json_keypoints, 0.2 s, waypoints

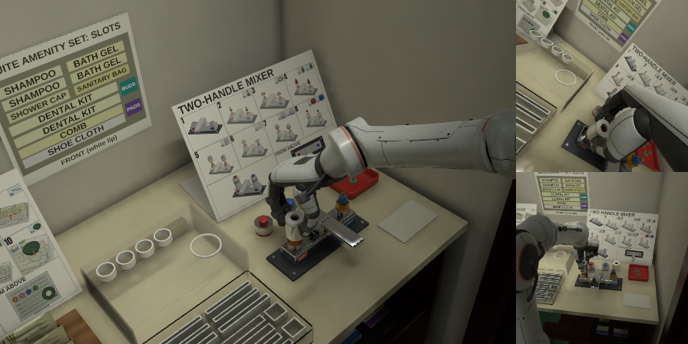R 613 27 120, -1 0 -100, 100 2 -1, 35, tips 21 37 176, 34 93 178, 9 94 178, -15 61 80, -31 60 72. Base. Camera -11 595 964, 61 -47 -64, -64 -76 -6
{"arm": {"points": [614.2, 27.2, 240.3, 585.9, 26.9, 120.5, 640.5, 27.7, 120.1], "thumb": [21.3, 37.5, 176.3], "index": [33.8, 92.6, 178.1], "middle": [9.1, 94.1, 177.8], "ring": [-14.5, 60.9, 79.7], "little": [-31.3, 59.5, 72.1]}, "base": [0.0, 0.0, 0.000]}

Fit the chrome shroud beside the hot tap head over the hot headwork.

{"arm": {"points": [615.6, 27.4, 232.3, 594.2, 27.2, 112.5, 634.0, 27.8, 112.0], "thumb": [22.4, 53.7, 172.4], "index": [32.5, 86.3, 176.6], "middle": [8.8, 86.6, 175.3], "ring": [-14.5, 60.5, 79.8], "little": [-30.5, 59.1, 72.3]}}
